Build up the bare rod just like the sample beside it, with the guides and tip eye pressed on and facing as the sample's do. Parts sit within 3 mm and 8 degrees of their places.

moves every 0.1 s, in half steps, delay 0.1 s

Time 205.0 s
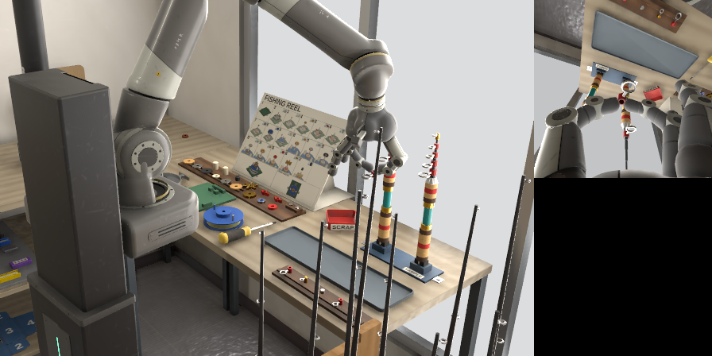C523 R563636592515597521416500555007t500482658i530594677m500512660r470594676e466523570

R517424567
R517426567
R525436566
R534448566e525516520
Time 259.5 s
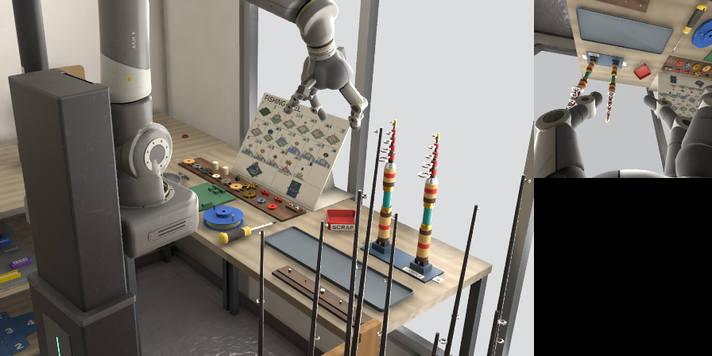C523 R541608598528591529427500568070t500453675i530625657m500546677r470622659e433515545

done
